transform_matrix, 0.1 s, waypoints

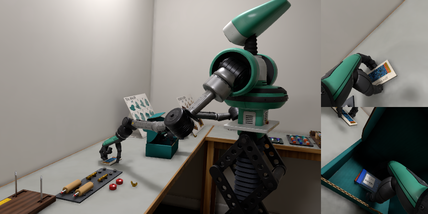R 467 -49 830, 0 -1 -100, 94 35 0, 58, tips 15 10 125, 24 83 126, 6 83 125, -10 40 66, -21 39 59. L 590 264 815, 0 2 -100, -98 -17 0, 52, tips 15 -13 125, 24 -80 125, 6 -80 125, -9 -40 59, -21 -39 53. Base. Camera -356 1412 1292, 50 -85 -14, -86 -51 5
right matrix: -0.350 0.937 -0.001 0.467 0.937 0.350 -0.007 -0.049 -0.006 -0.004 -1.000 0.830; gripper: 0.058; thumb: 0.015 0.010 0.125; index: 0.024 0.083 0.126; middle: 0.006 0.083 0.125; ring: -0.010 0.040 0.066; little: -0.021 0.039 0.059
left matrix: 0.173 -0.985 -0.002 0.590 -0.985 -0.173 0.017 0.264 -0.017 -0.001 -1.000 0.815; gripper: 0.052; thumb: 0.015 -0.013 0.125; index: 0.024 -0.080 0.125; middle: 0.006 -0.080 0.125; ring: -0.009 -0.040 0.059; little: -0.021 -0.039 0.053
base: 0.000 0.000 0.000

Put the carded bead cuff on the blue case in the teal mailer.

right matrix: -0.349 0.937 0.002 0.467 0.937 0.349 -0.002 -0.049 -0.003 0.001 -1.000 0.831; middle: 0.006 0.082 0.125; little: -0.022 0.039 0.059
left matrix: 0.178 -0.984 0.001 0.590 -0.984 -0.178 0.019 0.265 -0.019 -0.004 -1.000 0.813; gripper: 0.037; thumb: 0.016 -0.025 0.123; index: 0.023 -0.073 0.124; middle: 0.006 -0.075 0.124; ring: -0.009 -0.041 0.057; little: -0.021 -0.040 0.052
base: 0.000 0.000 -0.001
